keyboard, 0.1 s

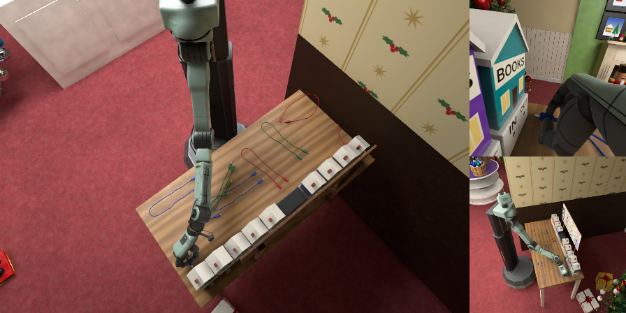R -270 1458 68, 10 84 -53, -85 -21 -49, 1, tips 22 41 129, 24 68 131, 8 55 76, -13 51 67. Base. Camera 1485, -4 92 38, 100 4 0

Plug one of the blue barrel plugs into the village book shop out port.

> d1 s1 x1
